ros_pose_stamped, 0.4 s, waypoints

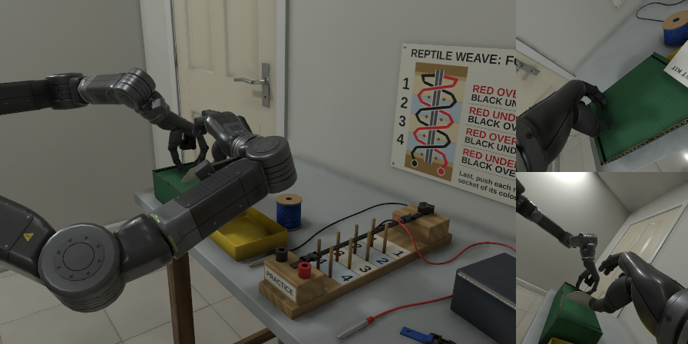R 557 -199 190, 0 82 -57, -2 57 82, 61, tips 15 8 125, 24 84 125, 6 84 125, -10 40 66, -22 39 59. L 596 4 92, 3 0 -100, -100 -1 -3, 30, tips 15 -24 124, 24 -69 125, 7 -70 125, -10 -40 66, -21 -39 60. Base. Camera 232 -965 440, 47 81 -34, 86 -50 -1
right_pose: {position: {x: 0.5572, y: -0.1991, z: 0.1904}, orientation: {x: -0.006, y: 0.887, z: 0.461, w: 0.006}}
right_gripper: {position: 0.0610}
right_thumb: {thumb_x: 0.0149, thumb_y: 0.0083, thumb_z: 0.1245}
right_index: {index_x: 0.0239, index_y: 0.0843, index_z: 0.1255}
right_middle: {middle_x: 0.0064, middle_y: 0.0842, middle_z: 0.1252}
right_ring: {ring_x: -0.0096, ring_y: 0.0403, ring_z: 0.0657}
right_little: {little_x: -0.0216, little_y: 0.0392, little_z: 0.0590}
left_pose: {position: {x: 0.5956, y: 0.0038, z: 0.0917}, orientation: {x: -0.709, y: 0.705, z: -0.009, w: 0.008}}
left_gripper: {position: 0.0304}
left_thumb: {thumb_x: 0.0150, thumb_y: -0.0242, thumb_z: 0.1243}
left_index: {index_x: 0.0239, index_y: -0.0694, index_z: 0.1253}
left_middle: {middle_x: 0.0068, middle_y: -0.0697, middle_z: 0.1251}
left_ring: {ring_x: -0.0099, ring_y: -0.0400, ring_z: 0.0658}
left_little: {little_x: -0.0215, little_y: -0.0387, little_z: 0.0598}
base: {forward: 0.0000, left: 0.0000, turn_left: 0.000}

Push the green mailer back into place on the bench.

right_pose: {position: {x: 0.5573, y: -0.2002, z: 0.1905}, orientation: {x: -0.006, y: 0.887, z: 0.461, w: 0.005}}
right_gripper: {position: 0.0622}
right_thumb: {thumb_x: 0.0148, thumb_y: 0.0072, thumb_z: 0.1245}
right_index: {index_x: 0.0238, index_y: 0.0847, index_z: 0.1254}
right_middle: {middle_x: 0.0065, middle_y: 0.0840, middle_z: 0.1252}
right_ring: {ring_x: -0.0096, ring_y: 0.0404, ring_z: 0.0653}
right_little: {little_x: -0.0214, little_y: 0.0392, little_z: 0.0591}
left_pose: {position: {x: 0.5961, y: 0.0029, z: 0.0893}, orientation: {x: -0.709, y: 0.705, z: -0.009, w: 0.009}}
left_gripper: {position: 0.0310}
left_thumb: {thumb_x: 0.0150, thumb_y: -0.0248, thumb_z: 0.1244}
left_index: {index_x: 0.0240, index_y: -0.0694, index_z: 0.1253}
left_middle: {middle_x: 0.0058, middle_y: -0.0695, middle_z: 0.1249}
left_ring: {ring_x: -0.0100, ring_y: -0.0400, ring_z: 0.0656}
left_little: {little_x: -0.0213, little_y: -0.0386, little_z: 0.0599}
